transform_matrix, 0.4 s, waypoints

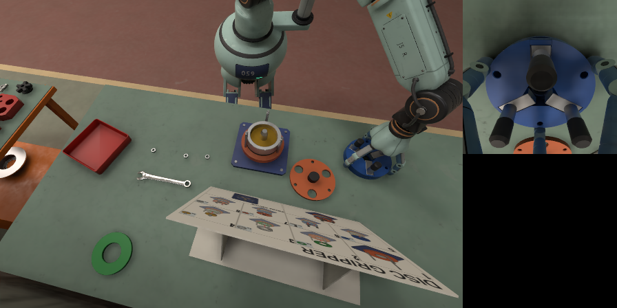R 513 327 16, 0 -1 -100, 98 -21 0, 125, tips 0 -70 147, 62 35 147, -61 35 147. Base. Camera 817 -82 614, -48 -1 -88, 1 100 -2
matrix: 0.210 0.978 0.000 0.513 0.978 -0.210 -0.009 0.327 -0.008 0.001 -1.000 0.016; gripper: 0.125; thumb: 0.000 -0.070 0.147; index: 0.062 0.035 0.147; middle: -0.061 0.035 0.147
base: 0.000 0.000 0.000

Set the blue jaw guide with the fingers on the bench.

matrix: 0.210 0.978 0.002 0.512 0.978 -0.210 -0.007 0.326 -0.006 0.003 -1.000 0.016; gripper: 0.135; thumb: 0.000 -0.076 0.147; index: 0.067 0.037 0.147; middle: -0.066 0.038 0.147
